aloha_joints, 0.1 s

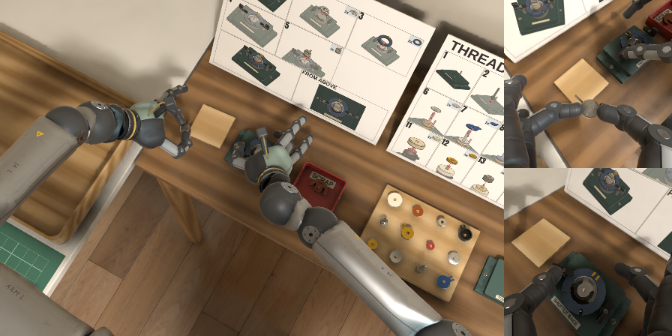R joints 46 -11 -74 67 -9 -52 141, 589 305 62, 62 45 -64, 64 -76 9, 63, tips 0 -41 145, 23 99 133, 0 40 147, -23 102 129. L joints 74 85 -98 94 -30 20 144, 549 454 84, 49 -46 -74, -74 -67 -8, 15, tips 0 19 129, 23 -78 145, 0 -14 131, -23 -81 144. Torso joints 745. Camera 158 120 1271, 29 14 -95, 40 -91 -1
[1.287, 1.479, -1.707, 1.633, -0.523, 0.345, 2.513, 0.12, 0.000, 0.019, 0.129, 0.023, -0.078, 0.145, 0.000, -0.014, 0.131, -0.023, -0.081, 0.144, 0.797, -0.195, -1.298, 1.176, -0.149, -0.913, 2.456, 0.50, 0.000, -0.041, 0.145, 0.023, 0.099, 0.133, 0.000, 0.040, 0.147, -0.023, 0.102, 0.129, 0.745]

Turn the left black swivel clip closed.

[1.305, 1.405, -1.685, 1.511, -0.576, 0.404, 2.482, 0.00, 0.000, 0.009, 0.123, 0.023, -0.078, 0.145, 0.000, 0.000, 0.122, -0.023, -0.079, 0.145, 0.802, -0.218, -1.296, 1.142, -0.146, -0.903, 2.452, 0.51, 0.000, -0.042, 0.145, 0.023, 0.103, 0.129, 0.000, 0.041, 0.147, -0.023, 0.102, 0.130, 0.745]
